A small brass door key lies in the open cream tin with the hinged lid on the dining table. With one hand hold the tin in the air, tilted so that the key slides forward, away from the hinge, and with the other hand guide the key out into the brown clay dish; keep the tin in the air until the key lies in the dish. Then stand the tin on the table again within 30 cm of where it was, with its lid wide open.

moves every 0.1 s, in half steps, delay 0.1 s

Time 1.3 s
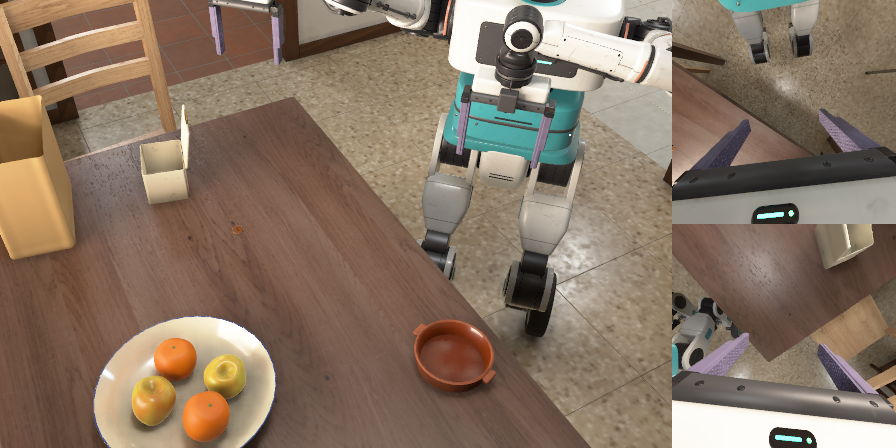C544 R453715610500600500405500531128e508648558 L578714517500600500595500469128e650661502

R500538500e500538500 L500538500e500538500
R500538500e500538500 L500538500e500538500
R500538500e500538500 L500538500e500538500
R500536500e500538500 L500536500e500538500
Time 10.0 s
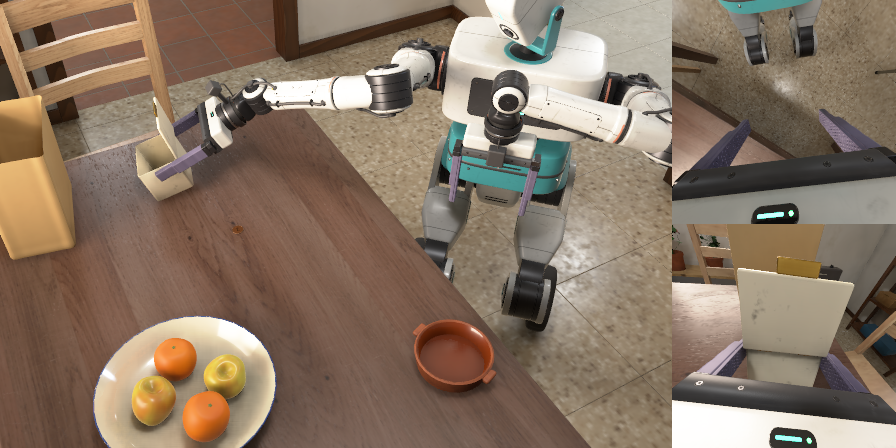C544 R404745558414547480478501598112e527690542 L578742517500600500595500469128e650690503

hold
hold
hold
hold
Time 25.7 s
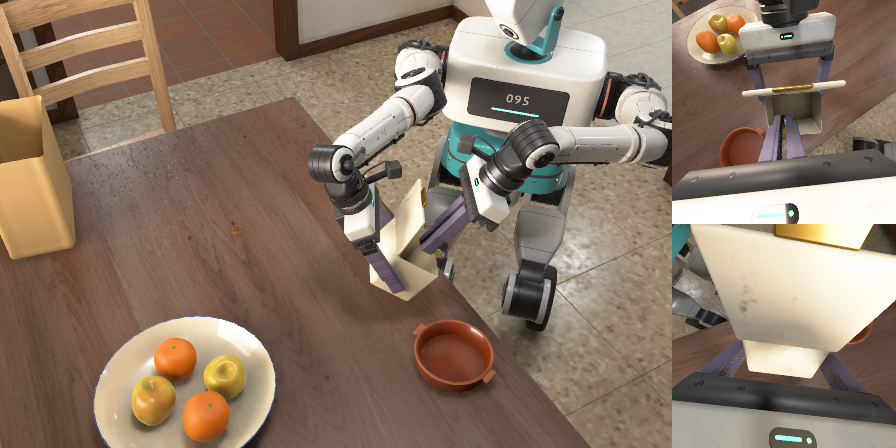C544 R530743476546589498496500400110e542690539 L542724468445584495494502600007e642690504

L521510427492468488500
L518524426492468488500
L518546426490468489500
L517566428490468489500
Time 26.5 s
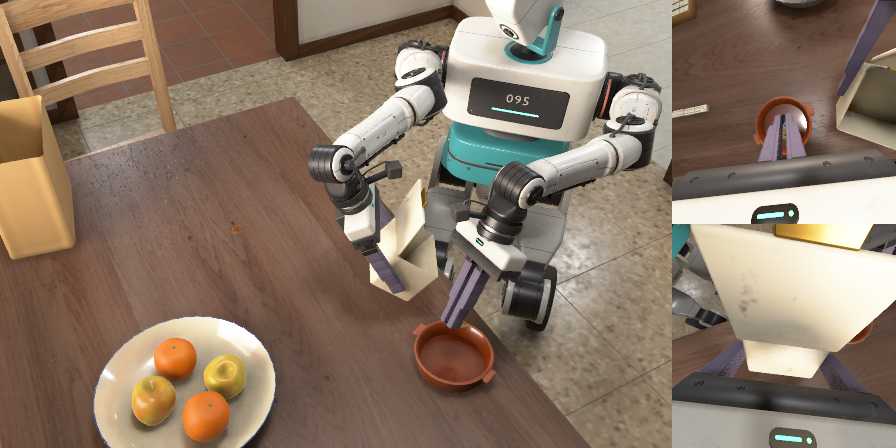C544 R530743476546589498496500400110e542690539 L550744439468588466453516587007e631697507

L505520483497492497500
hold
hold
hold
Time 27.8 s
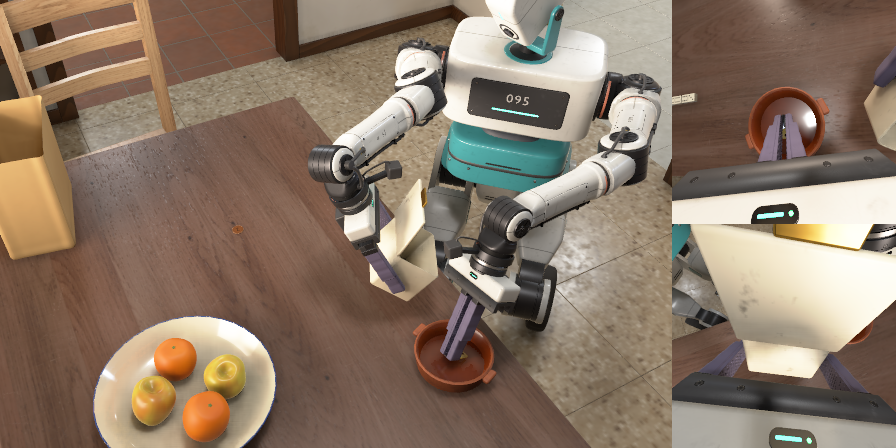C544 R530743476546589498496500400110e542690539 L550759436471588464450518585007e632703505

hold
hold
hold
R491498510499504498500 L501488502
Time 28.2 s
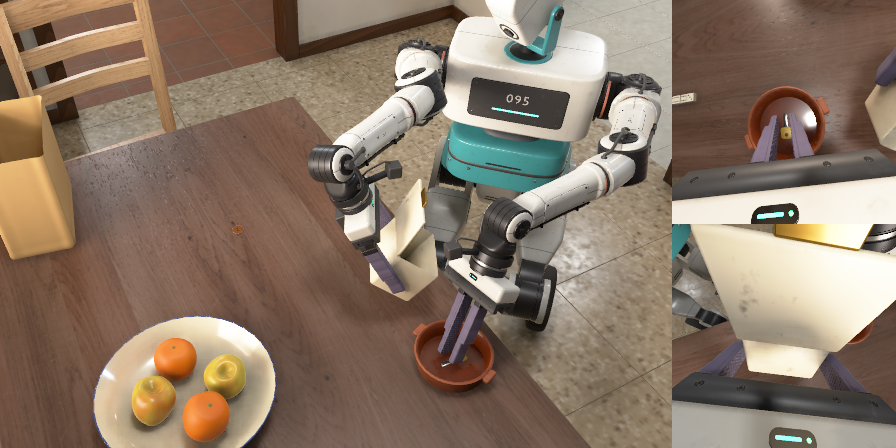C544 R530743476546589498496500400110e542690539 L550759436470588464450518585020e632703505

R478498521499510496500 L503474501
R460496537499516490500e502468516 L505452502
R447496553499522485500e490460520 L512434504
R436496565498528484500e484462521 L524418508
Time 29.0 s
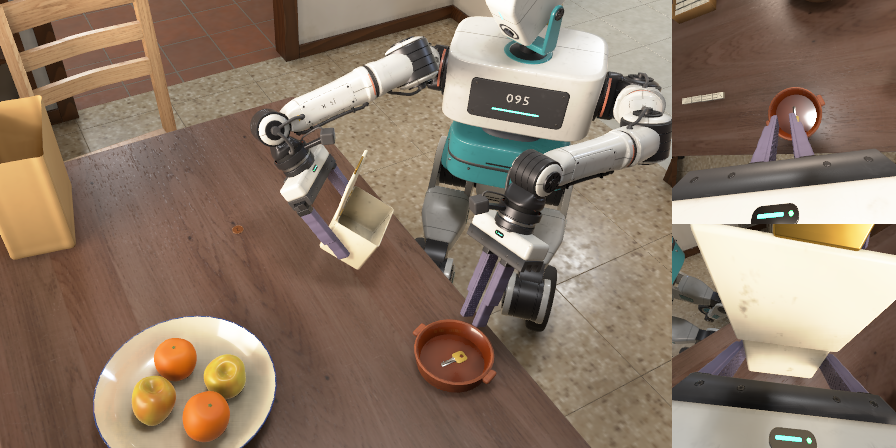C544 R506742499558578475462499408110e534676547 L559733439470588463450518585020e640689505

R427498570493530486500 L511486502
R427500570493530486500 L504496501
R428502572492530484500e432482543
R428502572490530484500e427476558
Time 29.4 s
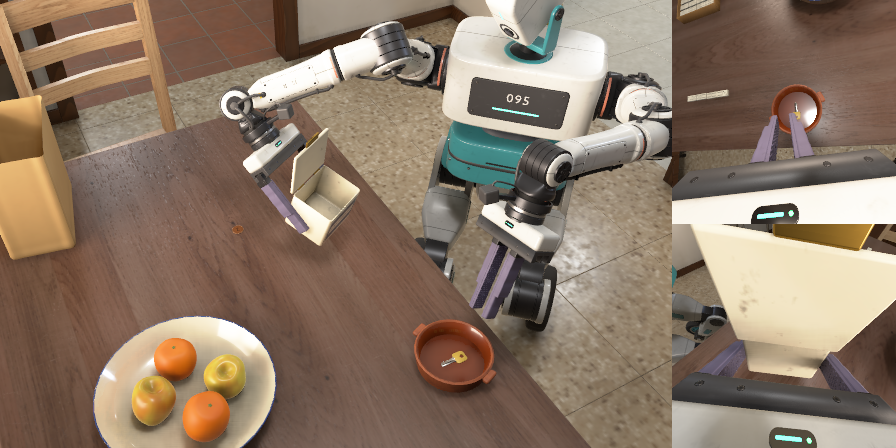C544 R490742515559568457441500419110e521672554 L561731439470588464450518585020e641688505

R429502574489530487500e428480561
R429504574489530487500e428482572
R429506574487530488500e429492574
R429508574486530490500e434502570 Le499492503
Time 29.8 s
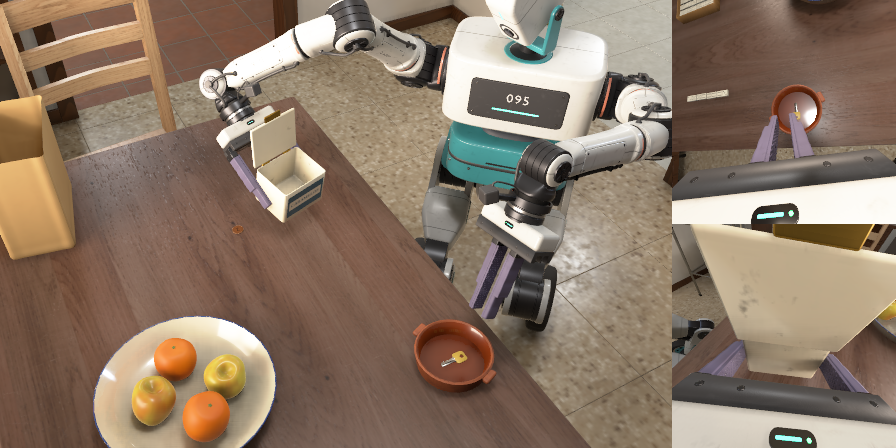C544 R474743532553557437424500435110e505669570 L561731439470588464450518585020e641689505

R430512571488530491500e437502580
R441522561488526491500e443510573
R457534545491518493500e452522551
R473544526495510498500
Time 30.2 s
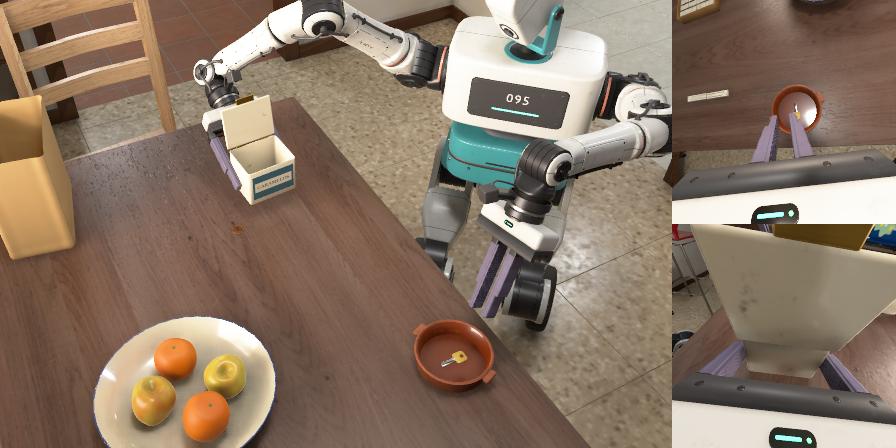C544 R462748545544548424413500451110e492672585 L561731439470588464450518585020e641687506

R488550513498506501500 L500500500
R497546503
R500534500
R500520500
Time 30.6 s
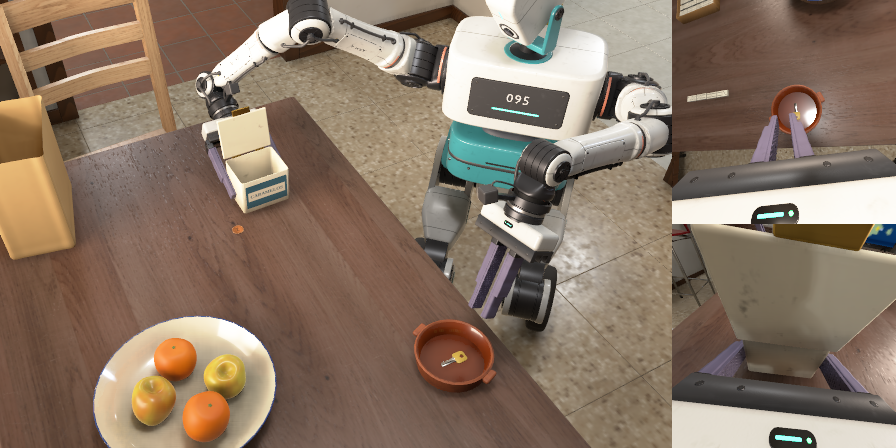C544 R460758547541547422412500453110e487677586 L561731439470588464450518585020e641687506

R500510500
hold
hold
R500506500500500500518
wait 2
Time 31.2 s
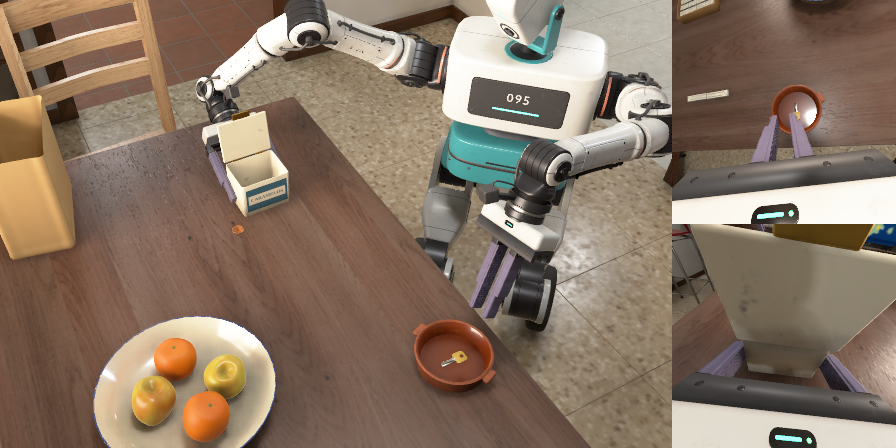C544 R460759546542547422412500453110e487678586 L561731439470588464450518585020e641687506

hold
R500502500
hold
R498496505
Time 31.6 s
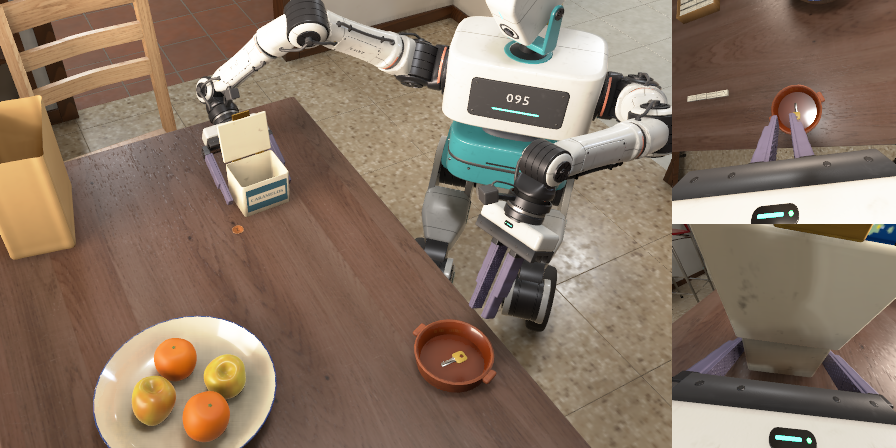C544 R460760546542547422412500453128e487678586 L561731439470588464450518585020e641687506

R491490516
R483480531
R475470549
R468462560e490490555
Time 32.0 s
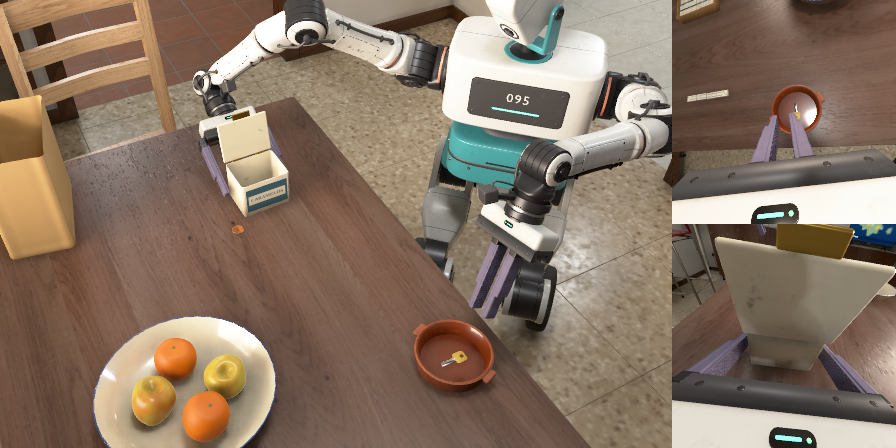C544 R457755553542547422412500453128e486678589 L561731439470588464450518585020e641687506

R466454565e490490561
R468452560e494492555
R473454550e497490552
R481464536e499494539
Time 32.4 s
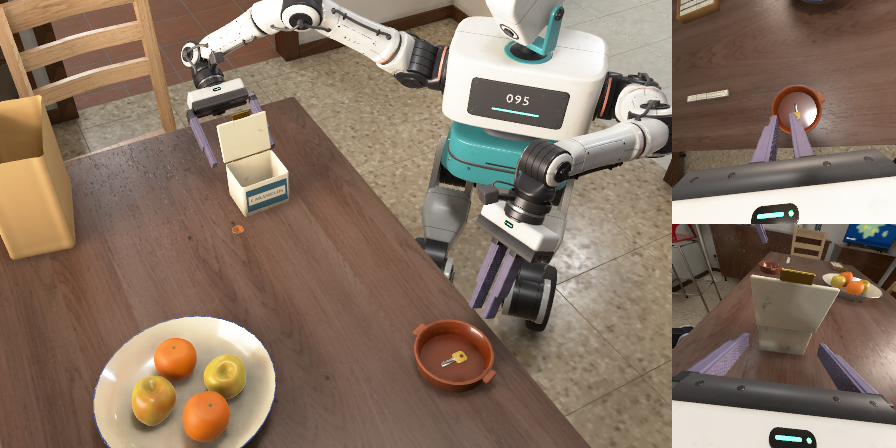C544 R450745566542547422412500453128e484675602 L561731439470588464450518585020e641687506

R490478520
R496492506
hold
R500500500
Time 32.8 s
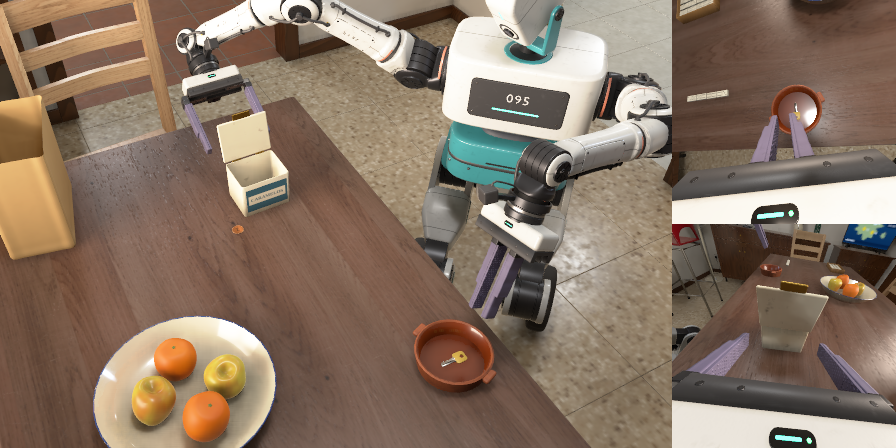C544 R448742569542547422412500453128e484675604 L561731439470588464450518585020e641688506

hold
hold
hold
hold
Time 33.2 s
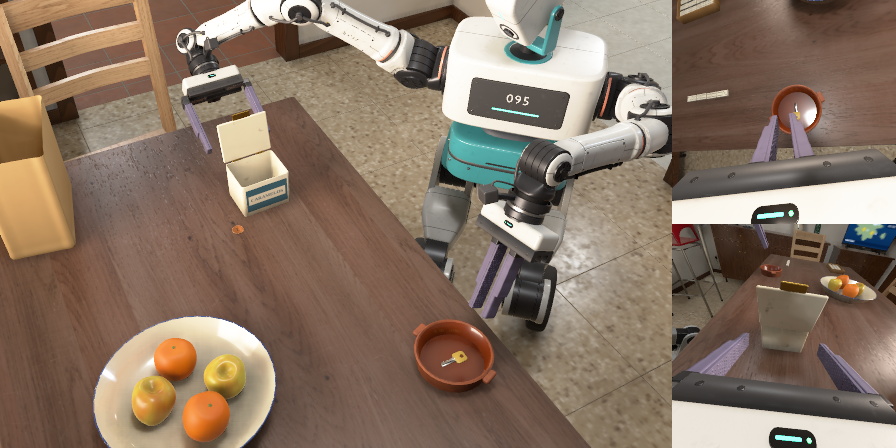C544 R448742569542547422412500453128e484675604 L561731439470588464450518585020e641688506

hold
hold
hold
hold
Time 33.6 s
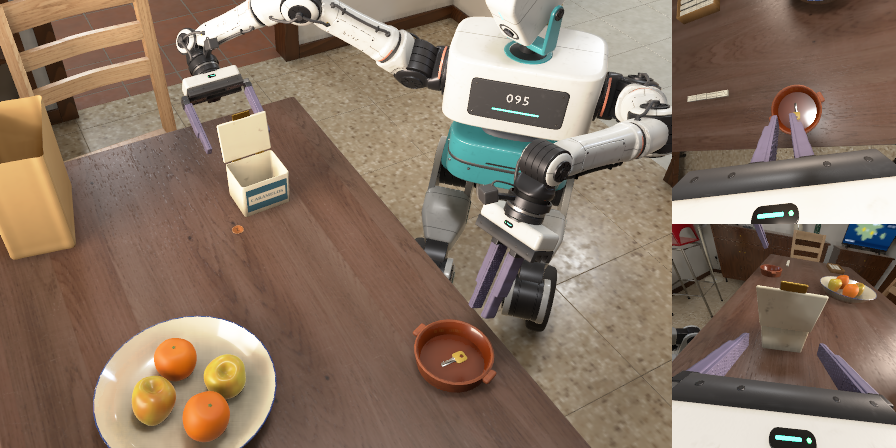C544 R448742569542547422412500453128e484675604 L561731439470588464450518585020e641688506

done
